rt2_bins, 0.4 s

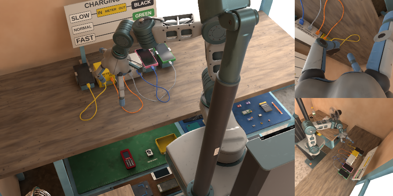R 443 294 198, 28 18 -94, -4 98 17, 39, tips 0 -29 157, 123 0 139, 0 29 158, -124 0 138. Base. Camera -489 534 1123, 62 -26 -74, -38 -92 0

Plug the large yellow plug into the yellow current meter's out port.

1 128 128 128 128 128 128 194 128 128 128 128 128 128 128 128 128 128 128 128 128 128 128
